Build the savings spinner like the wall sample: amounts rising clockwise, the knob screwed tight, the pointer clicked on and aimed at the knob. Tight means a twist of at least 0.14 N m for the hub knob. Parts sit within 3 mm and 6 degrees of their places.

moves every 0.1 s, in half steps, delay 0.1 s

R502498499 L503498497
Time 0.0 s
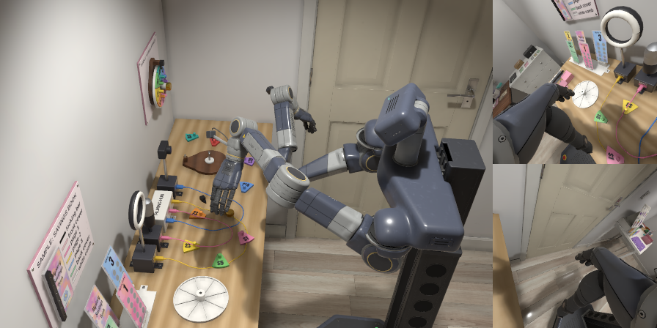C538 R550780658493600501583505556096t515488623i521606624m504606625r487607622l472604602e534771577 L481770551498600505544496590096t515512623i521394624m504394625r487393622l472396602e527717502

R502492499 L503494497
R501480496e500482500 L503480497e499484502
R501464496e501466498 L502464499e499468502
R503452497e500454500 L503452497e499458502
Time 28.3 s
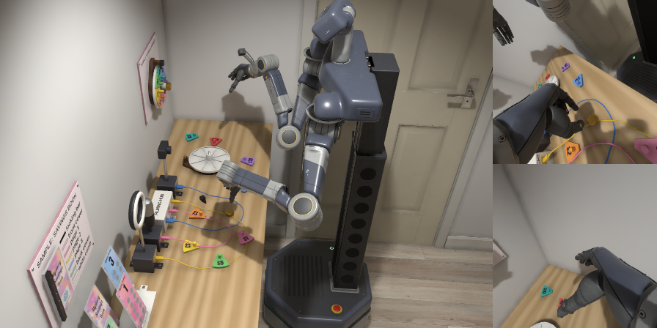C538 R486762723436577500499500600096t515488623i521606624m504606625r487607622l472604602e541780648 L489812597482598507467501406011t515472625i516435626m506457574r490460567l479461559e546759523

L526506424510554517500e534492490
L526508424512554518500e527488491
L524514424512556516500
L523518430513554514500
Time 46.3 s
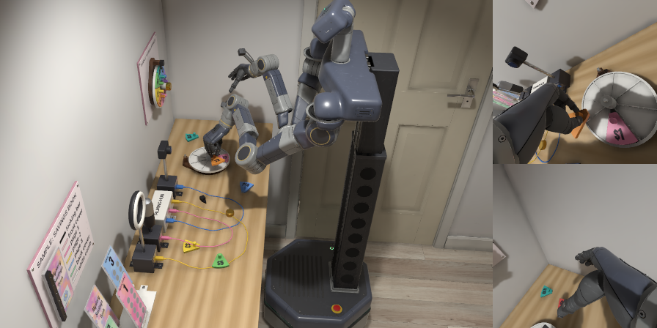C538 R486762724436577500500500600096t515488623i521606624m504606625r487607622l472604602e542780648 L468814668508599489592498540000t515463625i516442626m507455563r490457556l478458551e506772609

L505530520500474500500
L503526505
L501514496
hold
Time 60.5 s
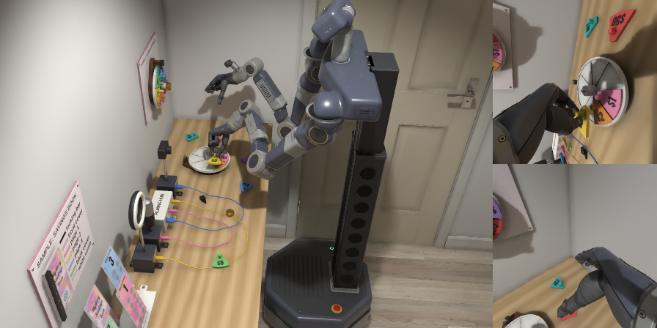C538 R466781731448581472452500588096t515488623i521606624m504606625r487607622l472604602e548799692 L467816671478582446590495457000t515464624i516442625m506455563r490458556l478458551e515781610

L486524496
L501514496
hold
L502500499500500500500
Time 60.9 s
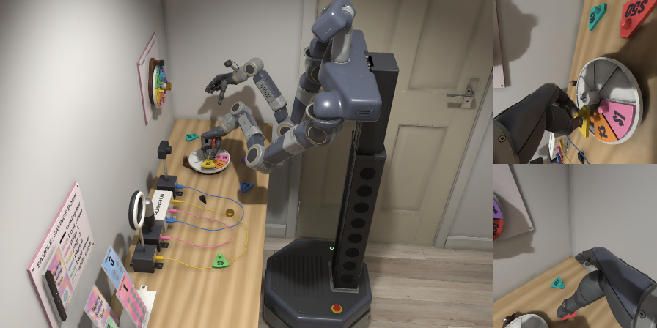C538 R466781730448581472452499587096t515488623i521606624m504606625r487607622l472604602e548799692 L462820672482582445592495462000t515464624i516442625m506455563r490458556l478458551e515779613

hold
hold
hold
hold
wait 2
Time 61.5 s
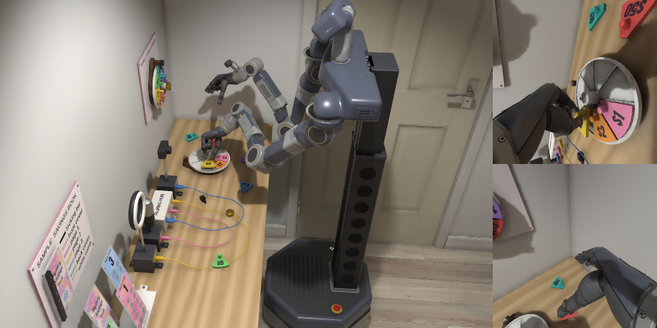C538 R466781730448581472452500587096t515488623i521606624m504606625r487607622l472604602e548799692 L462821672482582445592495462000t515464624i516442625m506455563r490458556l478458551e515779613

L501500496
hold
L501498496
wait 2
L503500497
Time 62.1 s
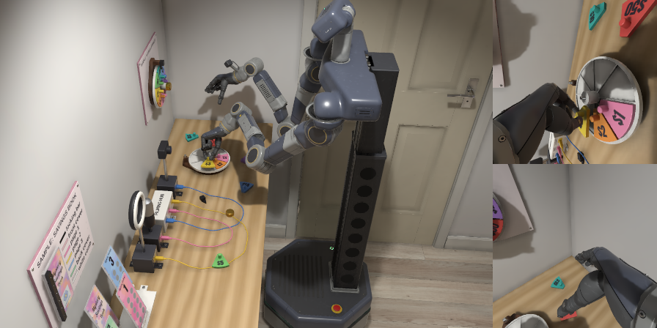C538 R466781730448581472452500587096t515488623i521606624m504606625r487607622l472604602e548799692 L462821671482582445592495462000t515464624i516442625m506455563r490458556l478458551e515780613

L503504497498498501500
L501508496495496503500
L501512496495496503500
L502514499
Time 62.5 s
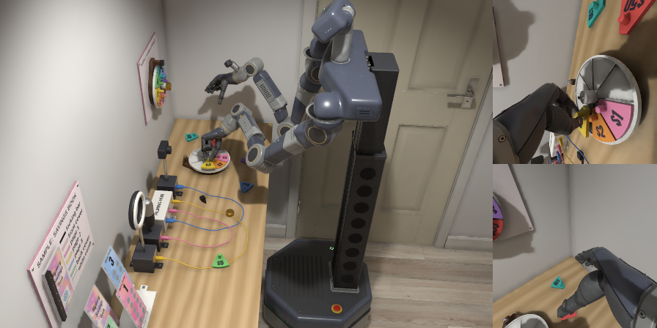C538 R466781730448581472452500587096t515488623i521606624m504606625r487607622l472604602e548799692 L462822671482580443593495464000t515464624i516442625m506455563r490458556l478458551e515779614

L504508501504500501500
L503502503510500501500
L502500501515498500500
L501500496516498500500e497506479
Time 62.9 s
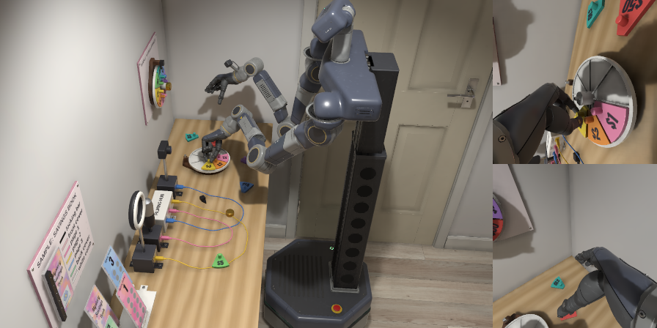C538 R466781730448581472452500587096t515488623i521606624m504606625r487607622l472604602e548799692 L462824672482582446593497464000t515464624i516442625m506455563r490458556l478458551e516780614

L502500494
hold
hold
hold
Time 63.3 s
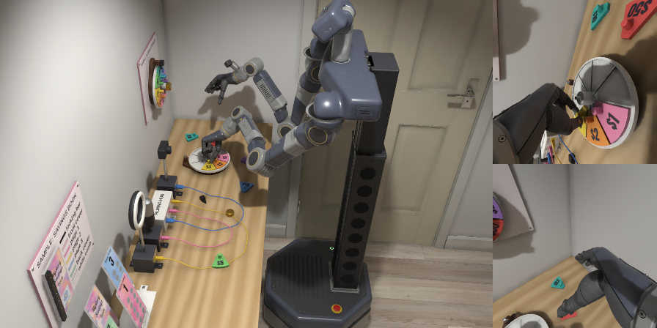C538 R466781730448581472452500587096t515488623i521606624m504606625r487607622l472604602e548799692 L462824671482585451594499465000t515464624i516442625m506455563r490458556l478458551e516781611

hold
L502498499500498500500t501493498i501505499r500499500
Lt500498499i500502499
Lt500501500i500499500r500501500
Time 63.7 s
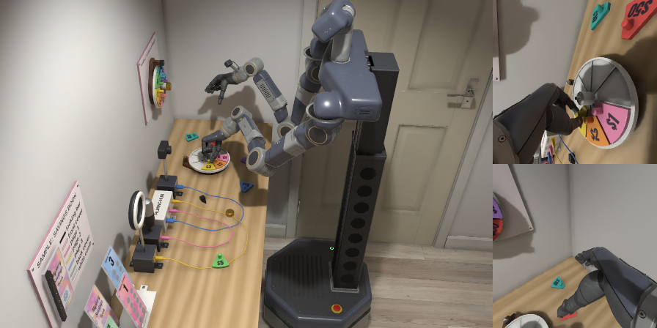C538 R466781730448581472452500587096t515488623i521606624m504606625r487607622l472604602e548799692 L462824671483585451594499465001t515464624i516441625m506455563r490458556l478458551e516781611

L501500496t500502500i500498500r500501500
Lt500503500i500497500
hold
L502496499t500504500i499497500m500500502r500500502l500501501
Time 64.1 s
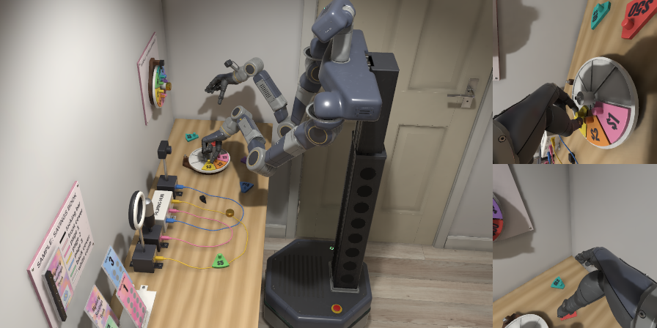C538 R466781730448581472452500587096t515488623i521606624m504606625r487607622l472604602e548799692 L462824671483585450594499466005t515467624i516439625m506455563r490458556l478458551e516781611

L502486499t500504500i499497500r500500504l500502504
L501472496502500501500m500501507r500501503l501503504
L499450487509496498500t500502500i500498500m500501504r500501506l501501505
L497434472514490495500
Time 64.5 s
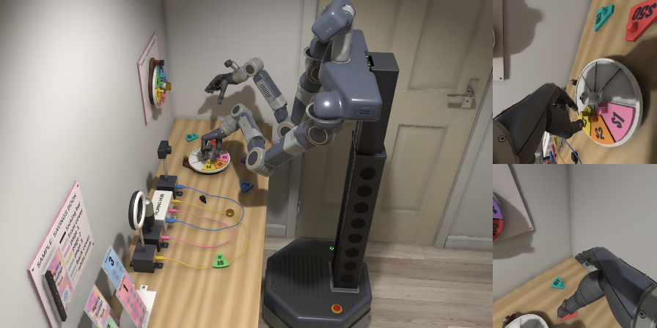C538 R466781730448581472452500587096t515488623i521606624m504606625r487607622l472604602e548799692 L462820671483586452594499466010t515471624i515435625m506457568r490459560l478461554e515781611

L493444440518486494500m500500502r500500504l500500503
L491466409522486494500
L491486392522486494500m500500502r500500502l500500502
L490498390522484494500m500500502e536540420
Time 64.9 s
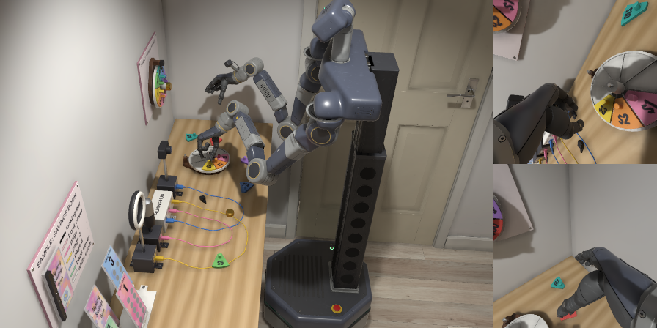C538 R466781730448581472452500587096t515488623i521606624m504606625r487607622l472604602e548799692 L460811657491593464597500475011t515471624i515434625m506457570r490459564l478461558e516784600

L489504392522484495500m500500502e544536427
L489504392524486496500m500500502
L489502392523484498500m500500502
L492504390523484498500
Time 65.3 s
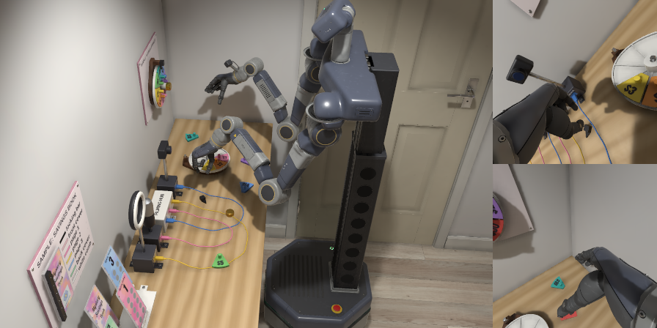C538 R466781730448581472452500587096t515488623i521606624m504606625r487607622l472604602e548799692 L458811634498598481599500486011t515472624i515434625m506457572r490460566l478461559e526793584

L492504390523486498500m500499502
L491504392523486498500
L498504392523484500500
L506504392523484500500
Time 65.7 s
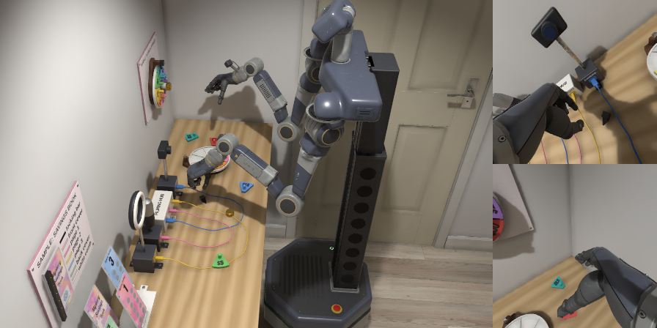C538 R466781730448581472452500587096t515488623i521606624m504606625r487607622l472604602e548799692 L456813611500600499600500497011t515472624i515434625m506456574r490460566l478461559e540798578

L518504393522486502500
L528504396522486502500
L537504398524484502500
L541504399524484502500
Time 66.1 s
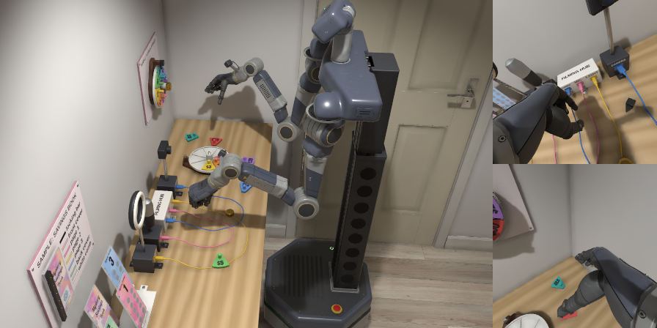C538 R466781730448581472452500587096t515488623i521606624m504606625r487607622l472604602e548799692 L460814588499599516600500508011t515472624i515434625m506456574r490460566l478461559e552801578

L543506400522484502500
L543506400522486504500
L545506402524486504500
L545506402523486506500
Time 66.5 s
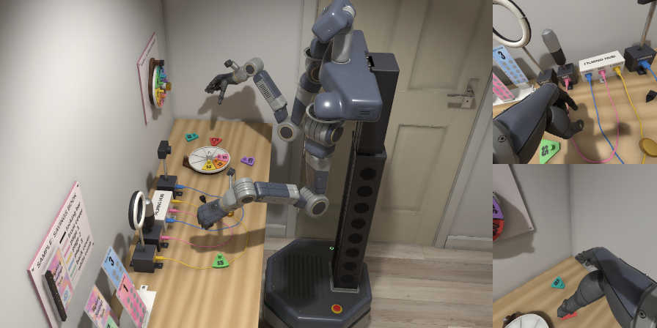C538 R466781730448581472452499587096t515488623i521606624m504606625r487607622l472604602e548799692 L468815567493594533598500520011t515472624i515434625m506456574r490460566l478461559e560803582

L545506400523484506500
L543508400523484506500
L542518404521486506500e495496472
L540528413521486508500
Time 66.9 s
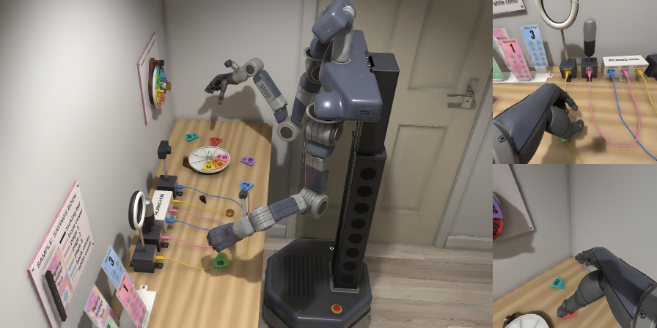C538 R466781730448581472452499587096t515488623i521606624m504606625r487607622l472604602e548799692 L477816546484586548595500531011t515472624i515434625m506456574r490460566l478461559e559802580

L527538445517488507500
L512540478511492505500
L505526497
hold
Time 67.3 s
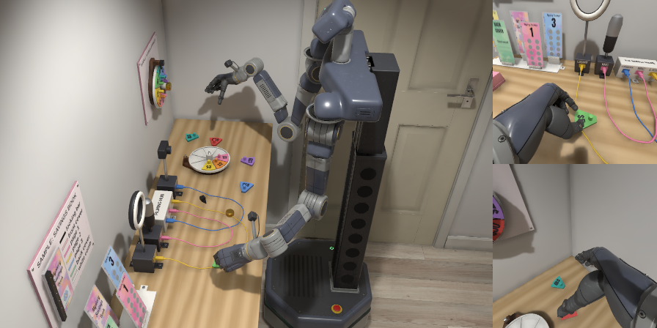C538 R466781730448581472452499587096t515488623i521606624m504606625r487607622l472604602e548799692 L481824536477579556592500538011t515472624i515434625m506456574r490460566l478461559e559802578

hold
hold
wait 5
L501498502
hold
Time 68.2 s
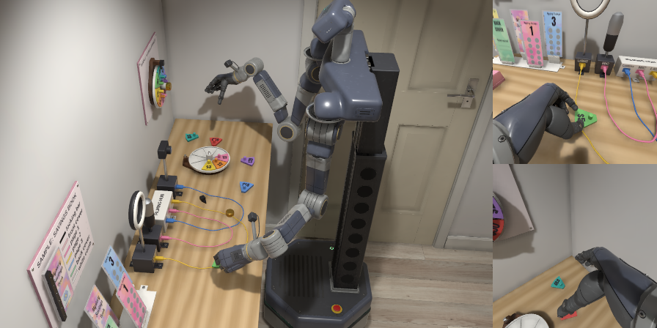C538 R466781730448581472452499587096t515488623i521606624m504606625r487607622l472604602e548799692 L481824536477580556592500538011t515472624i515434625m506456574r490460566l478461559e559802578

hold
hold
L496504514502500501500
L489512526
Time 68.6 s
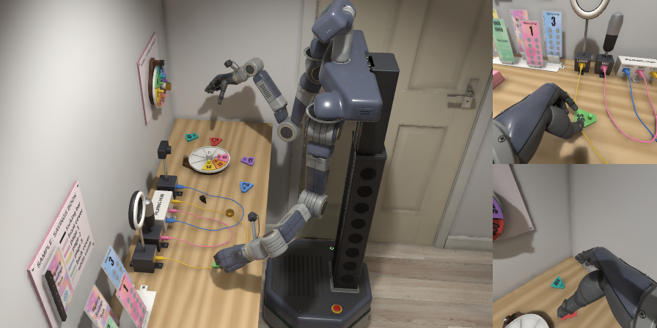C538 R466781730448581472452499587096t515488623i521606624m504606625r487607622l472604602e548799692 L481824537477579556592500538011t515472624i515434625m506456574r490460566l478461559e559802578

L484522535
L486528538
L490526528
L496518515
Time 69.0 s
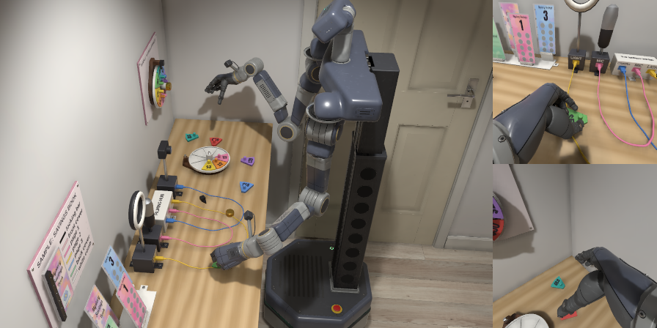C538 R466781730448581472452499587096t515488623i521606624m504606625r487607622l472604602e548799692 L478830544477579557592500538011t515472624i515434625m506456574r490460566l478461559e561803582

L498508506
hold
L502498501
hold
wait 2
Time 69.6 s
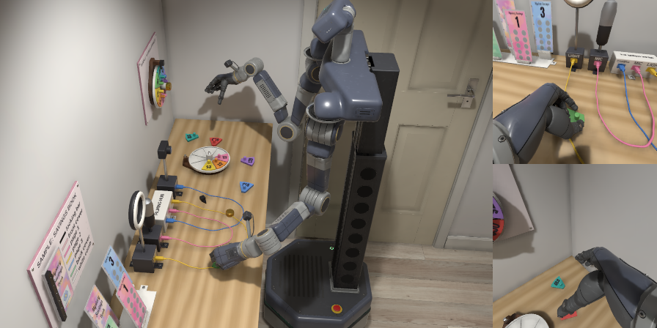C538 R466781730448581472452499587096t515488623i521606624m504606625r487607622l472604602e548799692 L477831545477579557592500538011t515472624i515434625m506456574r490460566l478461559e562803584

L502500499t500495500i500504500
hold
L502498499i500504500
Lt500496500i500505500
L502498501500502500500t500496500
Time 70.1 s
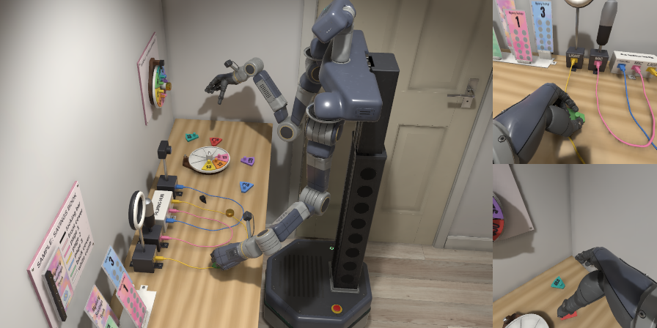C538 R466781730448581472452499587096t515488623i521606624m504606625r487607622l472604602e548799692 L477831545477579557592500538004t515467624i515438625m506456575r490460566l478461559e562803584

Lt500496500i501505500
Lt500499499i500502499
L502498501t500495498i501506498m500500498r500500499l501500499
L502486501t501491497i502509497m500500497r500500497l501500497
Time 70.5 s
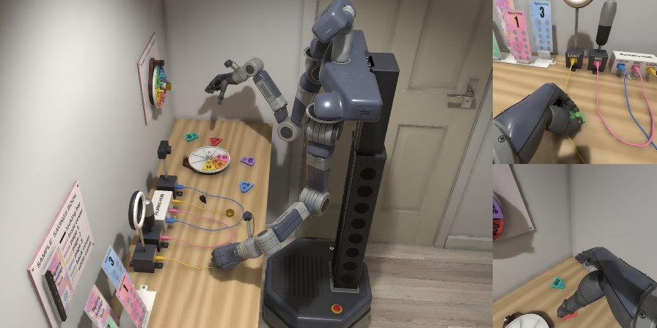C538 R466781730448581472452499587096t515488623i521606624m504606625r487607622l472604602e548799692 L478831545477579557593500537002t515465624i516441625m506456575r490460566l478461559e562803583

L501470502i501508497
L498448516498504499500m500500497r500500497
L493436535498512499500m500500497r500500497l500500498
L486450567498518499500m500500497l500500498
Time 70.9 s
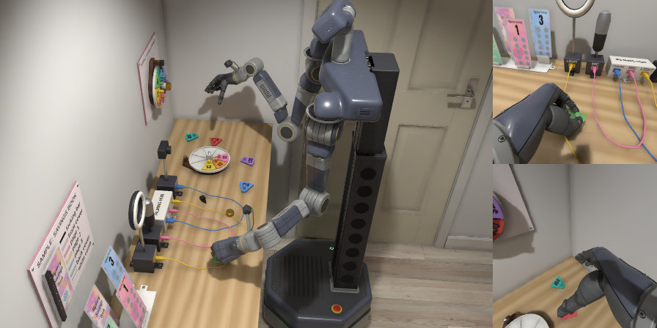C538 R466781730448581472452499587096t515488623i521606624m504606625r487607622l472604602e548799692 L477823547479580557594500535000t515464624i516442625m506456571r490460562l479461556e561803583

L481472594498520499500m500500497r500500497l500499498
L480486606498522499500
L480492606498522501500m500500497r500499497l500499498
L478494606498520501500
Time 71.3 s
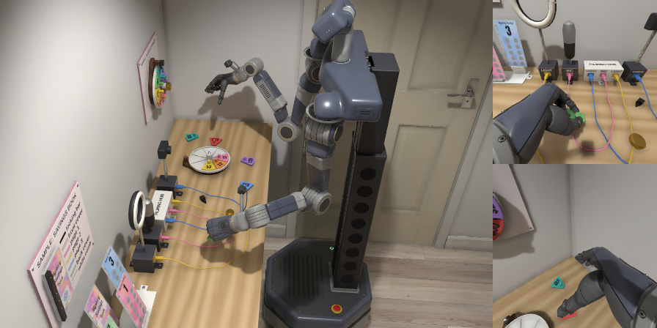C538 R466781730448581472452499588096t515488623i521606624m504606625r487607622l472604602e548799692 L473818567488581558598500520001t515464624i516442625m507456568r491460559l479460554e562803585

L480494606498520501500m500500497l500499498
L480492606498520501500m500500497r499499498
L480494606498520501500
L478494606498518501500
